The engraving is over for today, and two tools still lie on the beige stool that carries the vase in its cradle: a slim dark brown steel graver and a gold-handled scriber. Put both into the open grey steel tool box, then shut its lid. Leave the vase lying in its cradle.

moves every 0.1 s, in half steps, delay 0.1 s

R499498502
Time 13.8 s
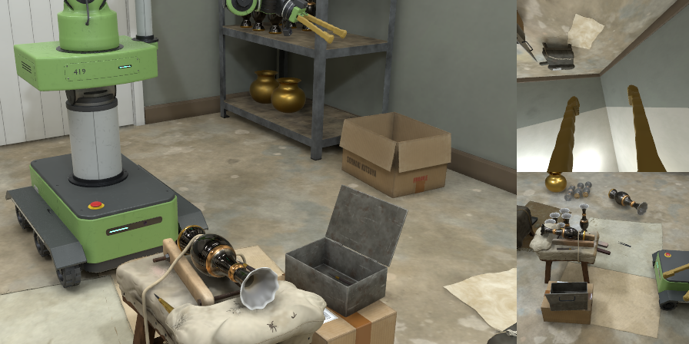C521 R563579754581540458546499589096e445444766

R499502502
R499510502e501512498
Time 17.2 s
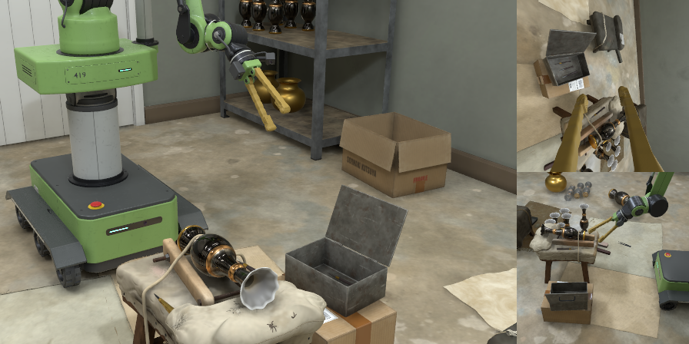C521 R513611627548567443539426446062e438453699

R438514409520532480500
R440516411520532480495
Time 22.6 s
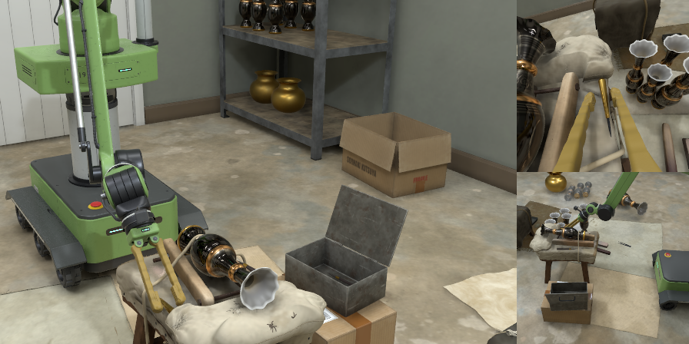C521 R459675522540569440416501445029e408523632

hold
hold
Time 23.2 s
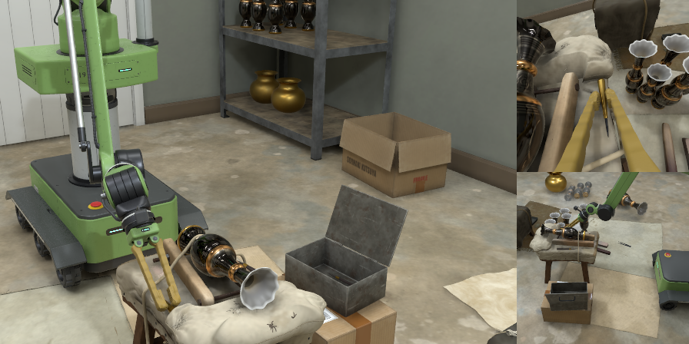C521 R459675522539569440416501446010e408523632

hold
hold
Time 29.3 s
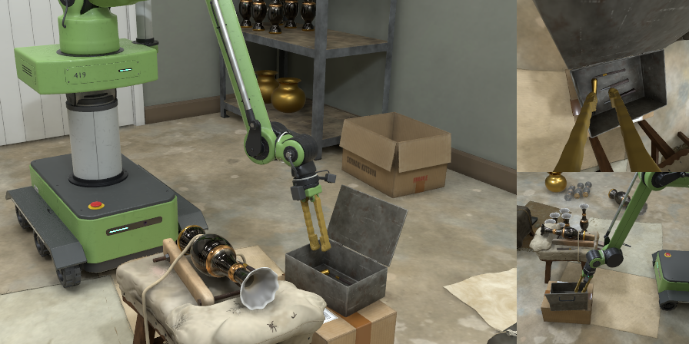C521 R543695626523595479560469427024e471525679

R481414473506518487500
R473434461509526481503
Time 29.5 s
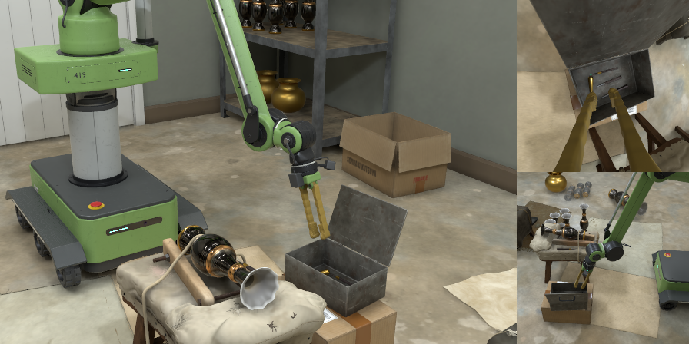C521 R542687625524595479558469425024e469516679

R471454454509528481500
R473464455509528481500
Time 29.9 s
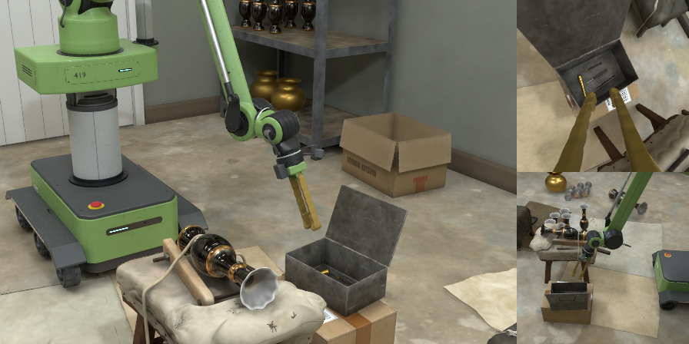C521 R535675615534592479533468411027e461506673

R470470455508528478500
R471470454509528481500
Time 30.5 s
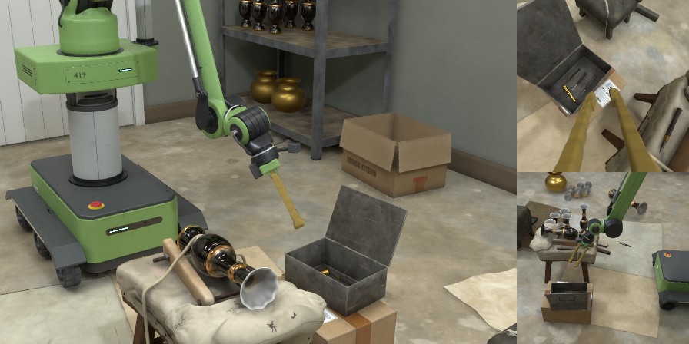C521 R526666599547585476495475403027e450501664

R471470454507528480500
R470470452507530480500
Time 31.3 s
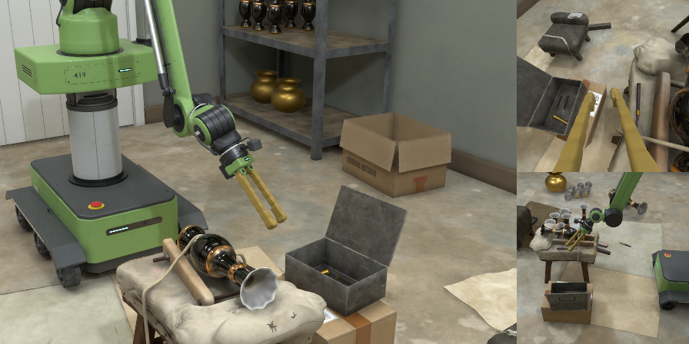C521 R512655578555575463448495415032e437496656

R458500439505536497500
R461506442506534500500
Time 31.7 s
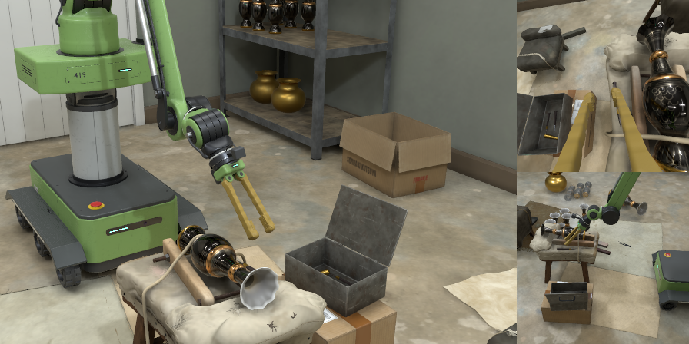C521 R503656565546576454428501430034e434497653

R486502483
R495500496499504502500
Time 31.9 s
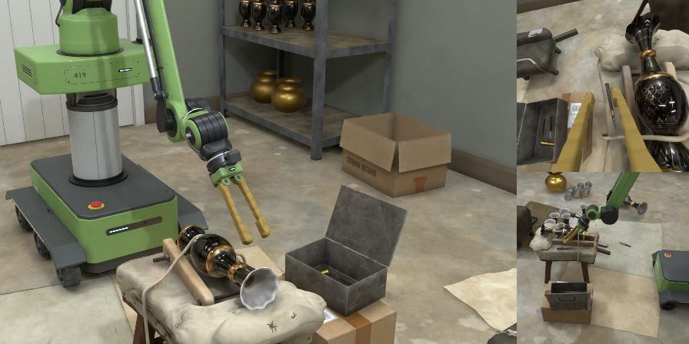C521 R501657562543576452424501435034e433499652

hold
hold
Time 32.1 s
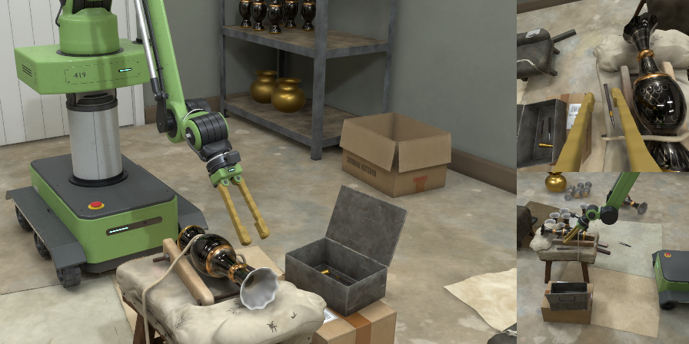C521 R501657561542576451424500435034e433499652

R497516497500500500497
R497538495500500500494
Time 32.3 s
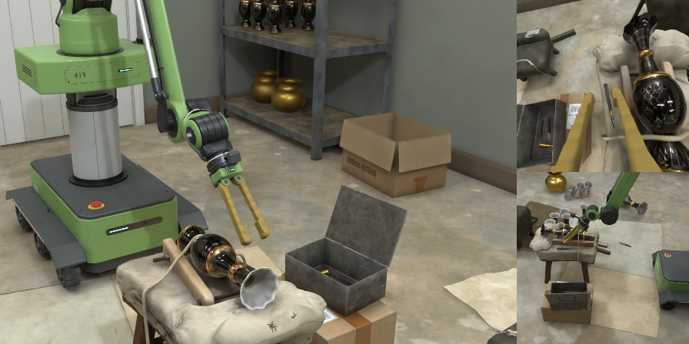C521 R501658562542576451424500435034e434499652

R495552490
R497554492
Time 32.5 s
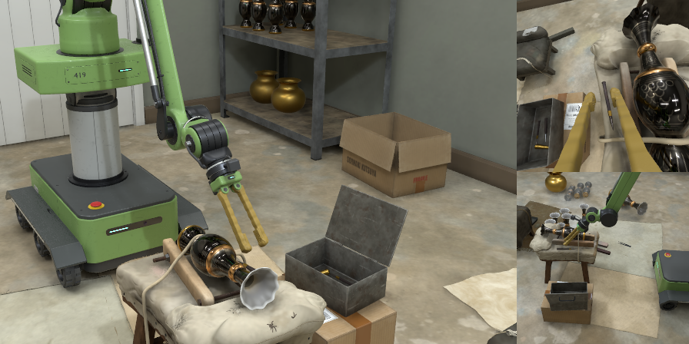C521 R501662561542576451424500435030e434503650

R497546495
R497534497
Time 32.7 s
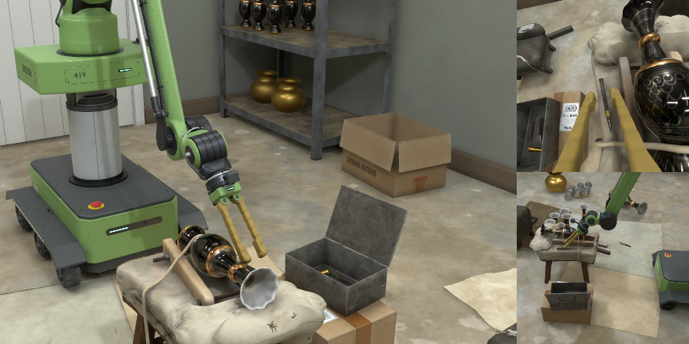C521 R500669560542576451424500435028e435508649

R498524499
R500522500
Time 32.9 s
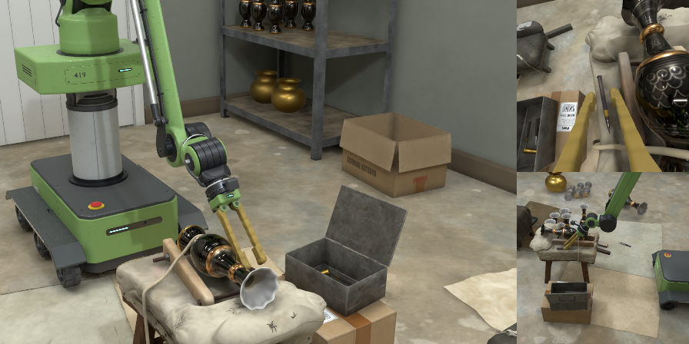C521 R500673559542576451424500435028e435512648

R499512502
hold
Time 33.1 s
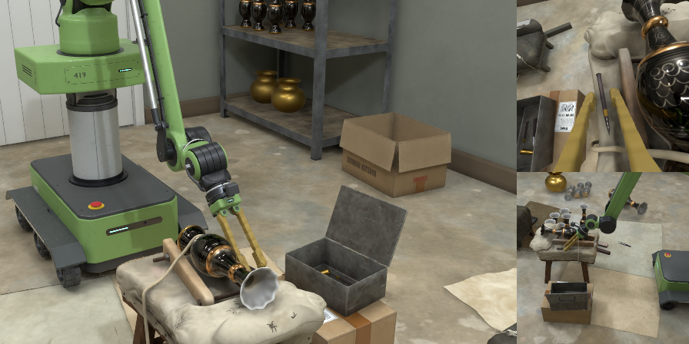C521 R500675559542576451424500435028e435515647

R499500502502500501500
hold
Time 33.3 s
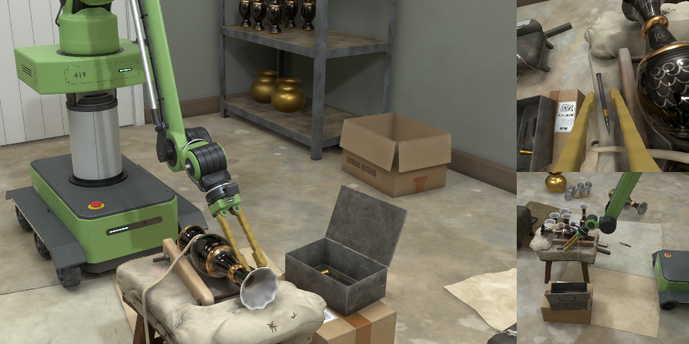C521 R500675559542576451424500435028e435515647

hold
hold
R499500502500500500472
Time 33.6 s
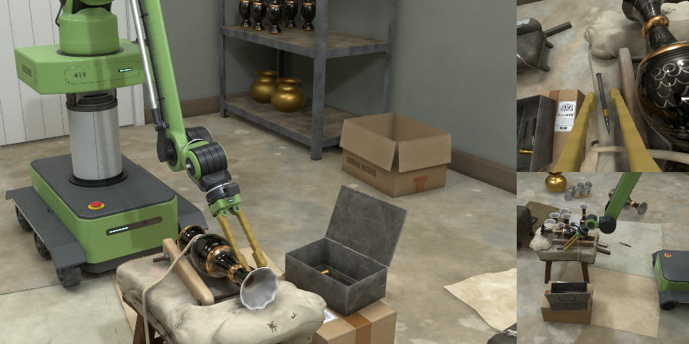C521 R500675559541577451424500435028e435515647

hold
hold
hold
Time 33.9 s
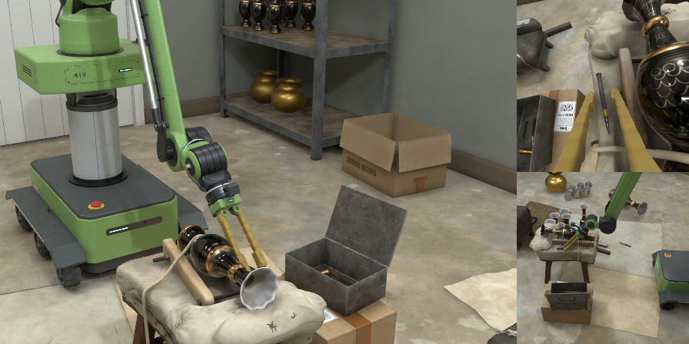C521 R500675559541576451424499435027e435515647

hold
R498500499
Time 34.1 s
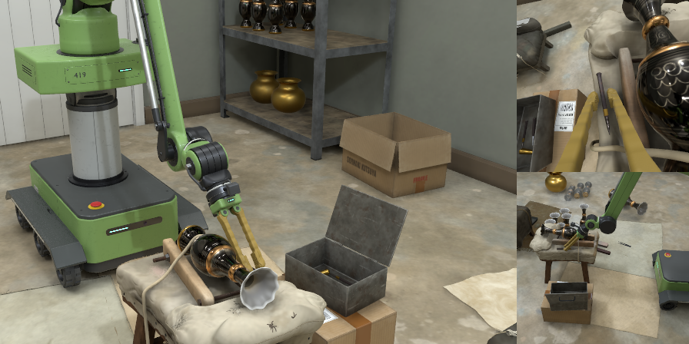C521 R500675559541577451424499435013e436515647

hold
hold
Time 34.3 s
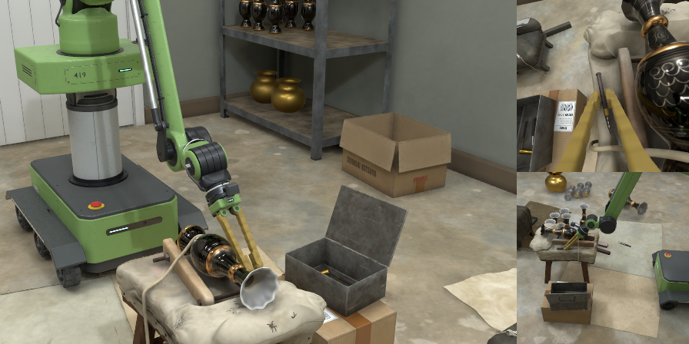C521 R500675559541577451424499435008e435515647

hold
hold
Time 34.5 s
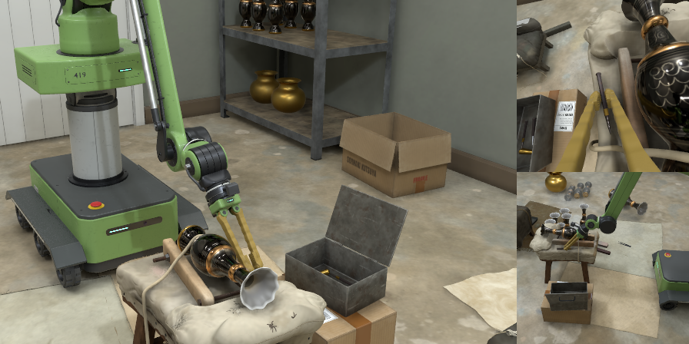C521 R500675559541577451424499435008e435515647

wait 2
R502498501
R502488501
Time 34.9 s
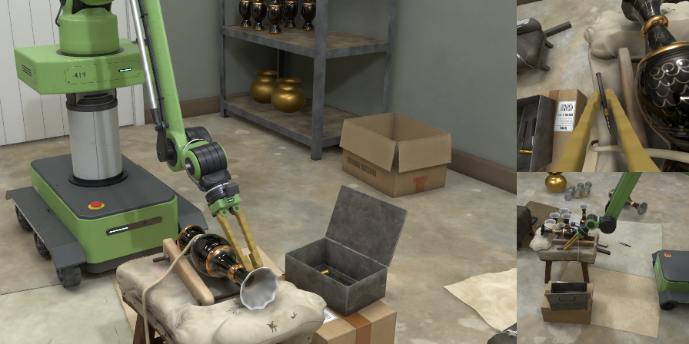C521 R500675559541577451424500435008e435515647

R500474500
R500454500
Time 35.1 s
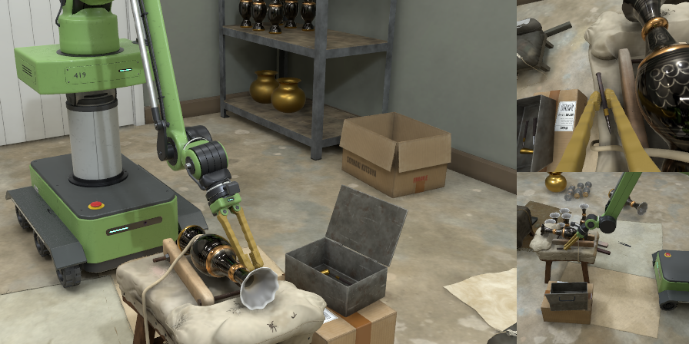C521 R500673559541577451424500435008e435514647

R500442500
R499446502
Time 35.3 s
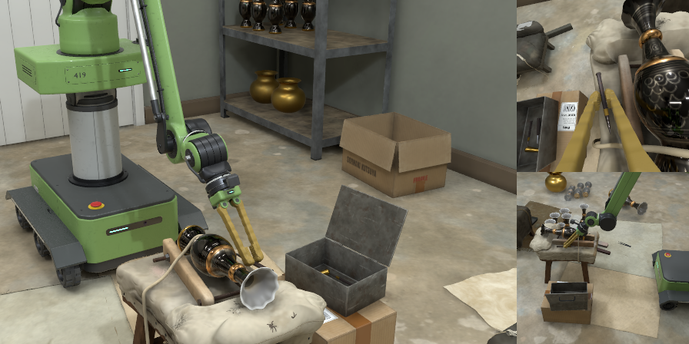C521 R500668559541577451424500435008e435510648

R499458502
R500476500
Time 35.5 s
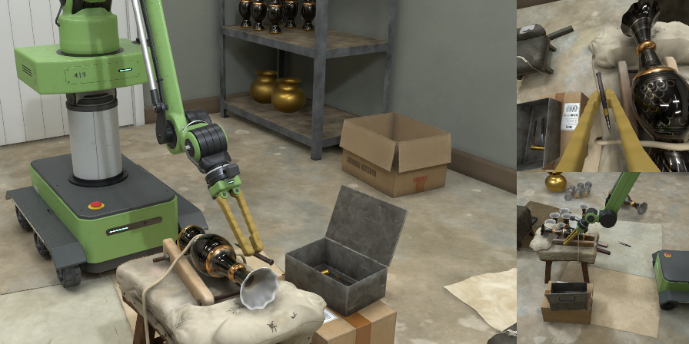C521 R500663560541577451424500435008e434505649

hold
hold
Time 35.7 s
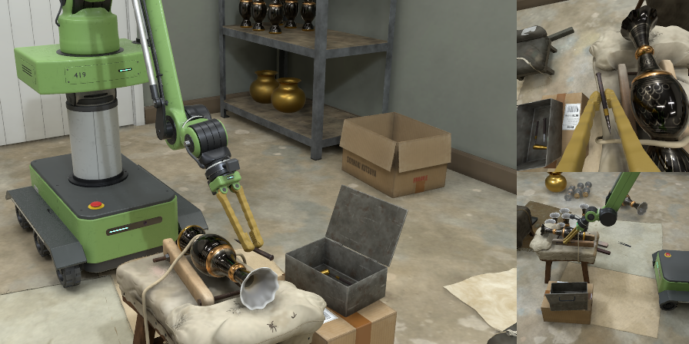C521 R500661559541577451424500435008e433502650

hold
R508490512497492497500
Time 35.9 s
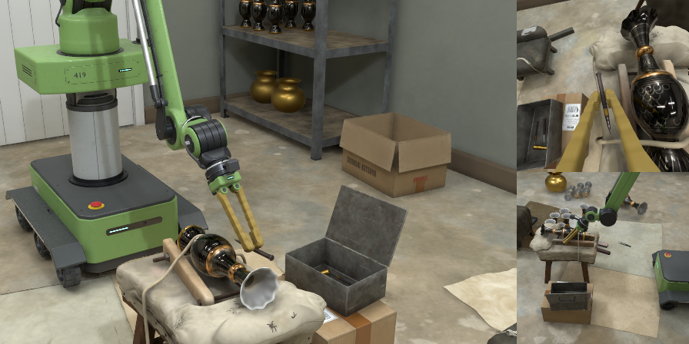C521 R500661559541577451424500435008e433503650

R518482529495484493500
R529476546492474493500
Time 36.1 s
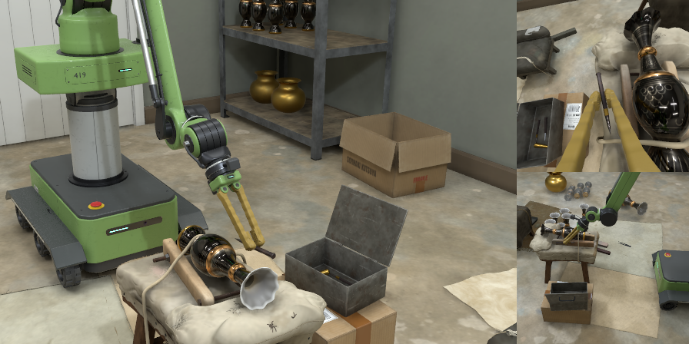C521 R501660561544575452426500432008e433502650

R538476557490468494500
R543482564490464496500
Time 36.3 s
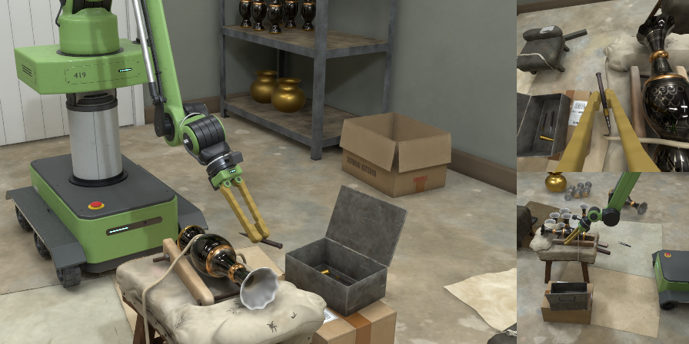C521 R505658567551573454434499425008e434500651

R544490568492464501500
R543498569492464506500
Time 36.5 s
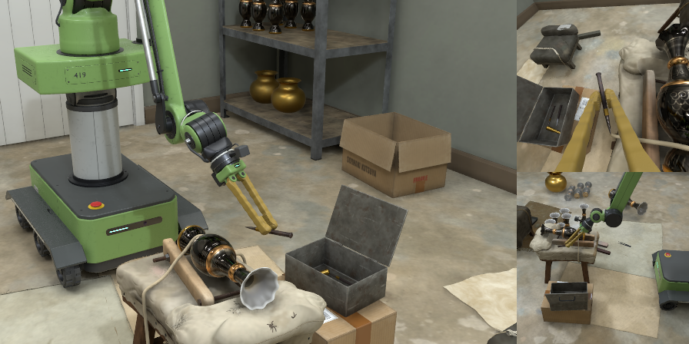C521 R508657572556571457442497419008e435499652

R545508571489464512500
R542518568491468516500
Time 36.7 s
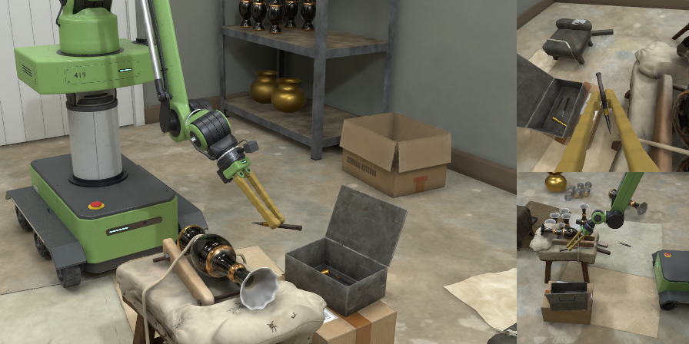C521 R514657582560572464456491411008e437499654

R540524567492470522500
R539526565490472523500
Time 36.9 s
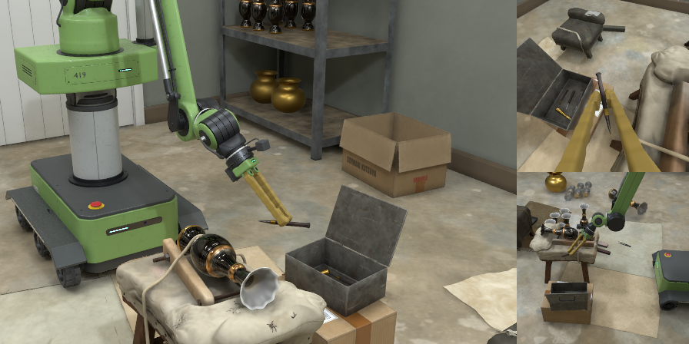C521 R519659589559574468468485407008e440499657

R539528565492472525500
R539528565492472525500
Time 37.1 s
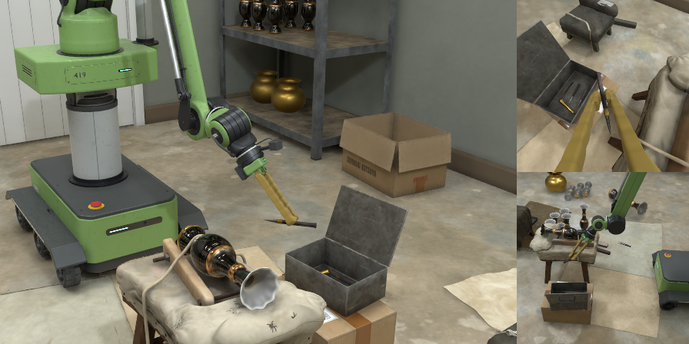C521 R522662594556577470476480405008e445499660

R537528564490472523500
R537528564490474523500
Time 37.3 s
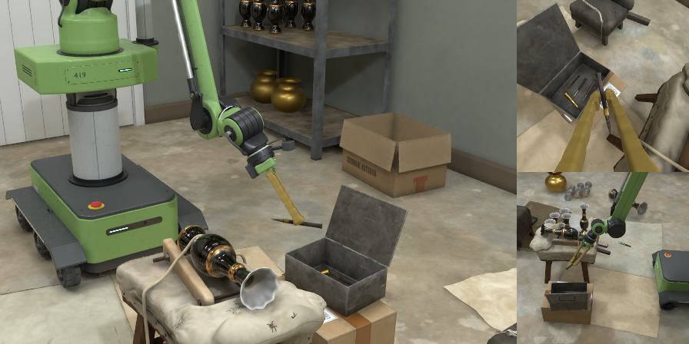C521 R527666603550582474492474404008e449500664

R537528564492474525500
R539528565492472525500
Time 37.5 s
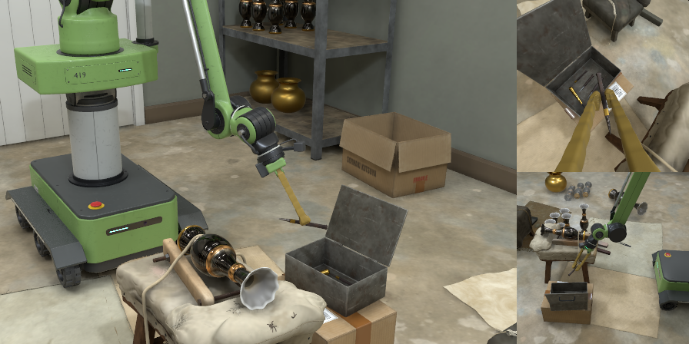C521 R532669610545586475504470405008e454502667

R538530563490472523500
R534538556490472523500
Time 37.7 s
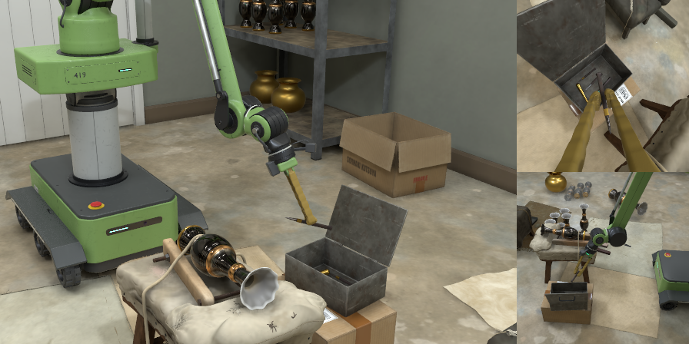C521 R535672615541588477514469406008e459503672

R526550546492472525500
R518566534492472525500
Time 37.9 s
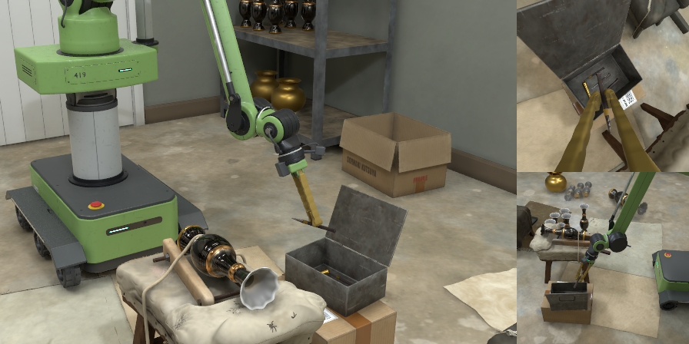C521 R539678623534591477529467410008e463506676

R511580520490474523500
R506576511493480518500
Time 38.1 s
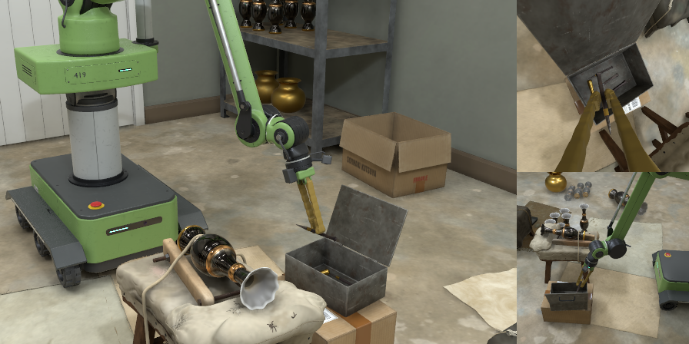C521 R541686626528593477542467415008e467512678

R502564507496488510500
R499552502499494504500
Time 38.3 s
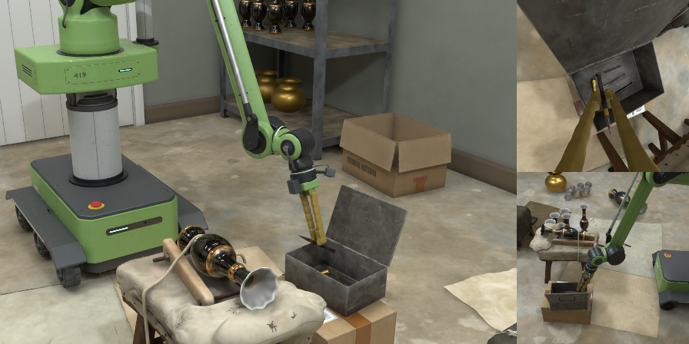C521 R542694627524594477549468419008e470521679

R499542502
R499520502
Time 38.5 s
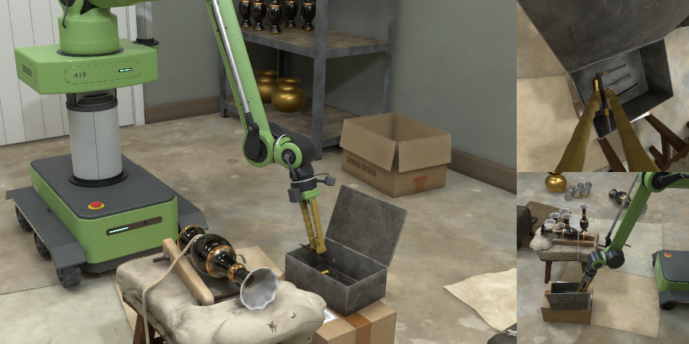C521 R542700627523595477551468420008e471527679

R500504500500500500513
hold
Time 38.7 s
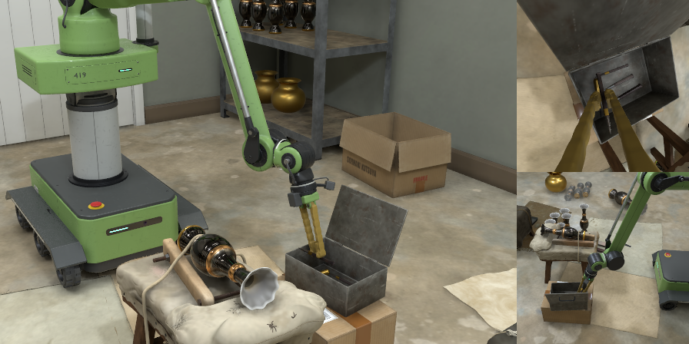C521 R541702627523595477551468420008e472530679

hold
hold
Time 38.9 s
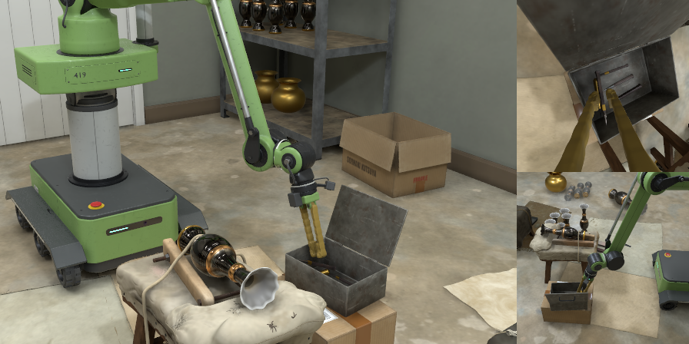C521 R542702627523595477551468420017e472530679

hold
hold
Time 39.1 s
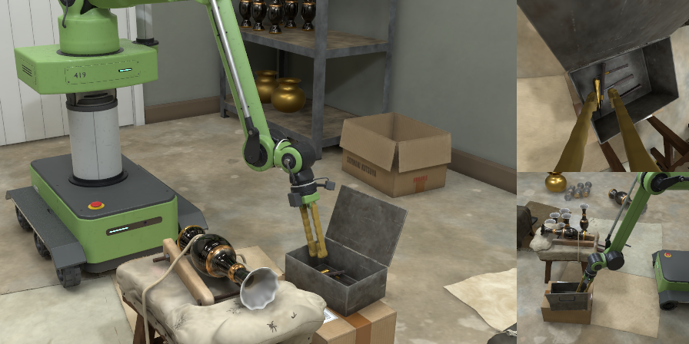C521 R542702627523595477551468420021e472530679

hold
hold
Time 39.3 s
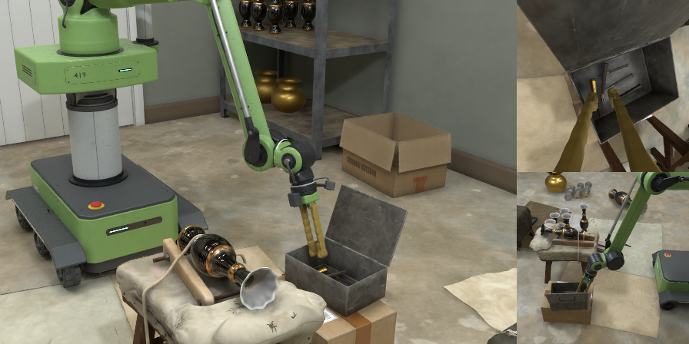C521 R542702627523595477551468420021e472530679

hold
hold
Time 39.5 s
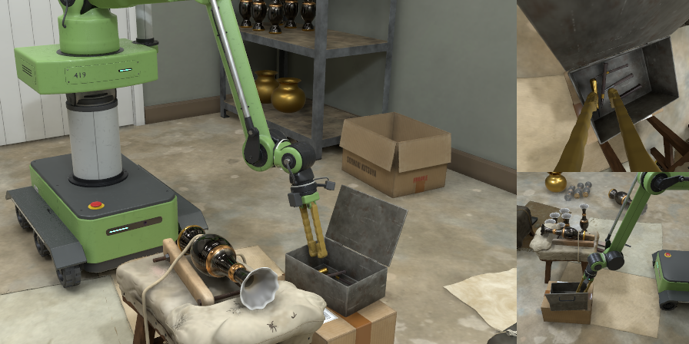C521 R542702627523595477551468420021e472530679

hold
R500494500
